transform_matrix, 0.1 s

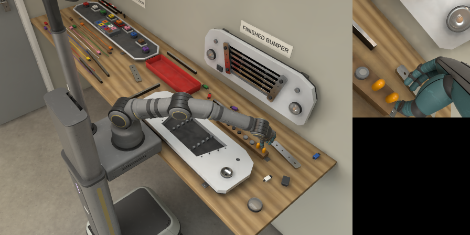R 522 -399 84, 0 0 -100, 100 1 0, 28, tips 13 19 105, 20 59 105, 5 59 105. Base. Camera -357 -882 1162, 44 56 -70, 79 -62 0
matrix: -0.007 1.000 0.000 0.522 1.000 0.007 0.004 -0.399 0.004 0.000 -1.000 0.084; gripper: 0.028; thumb: 0.013 0.019 0.105; index: 0.020 0.059 0.105; middle: 0.005 0.059 0.105
base: 0.000 0.000 0.000

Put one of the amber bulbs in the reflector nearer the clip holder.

matrix: -0.007 1.000 0.001 0.527 1.000 0.007 0.002 -0.400 0.002 0.001 -1.000 0.055; gripper: 0.027; index: 0.020 0.060 0.105; middle: 0.006 0.059 0.105
